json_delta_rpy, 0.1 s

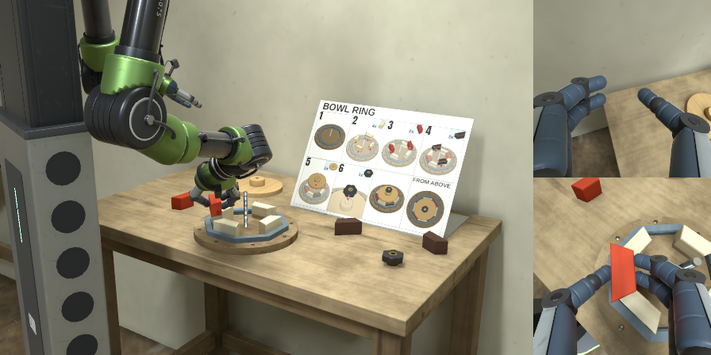R 257 0 88, 31 60 -74, 92 -40 5, 21, tips 0 -18 144, 12 20 146, -12 19 146. L 481 519 213, 82 0 -57, 0 -100 0, 36, tips 0 27 145, 12 -26 146, -12 -26 146. Base. Camera -436 -1231 600, 54 79 -31, 83 -56 0

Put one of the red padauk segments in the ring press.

{"right": {"position": {"x": 0.1, "y": 1.0, "z": -2.7}, "rotation": {"roll": -0.2, "pitch": -0.4, "yaw": 0.3}, "grip": 0.05}}
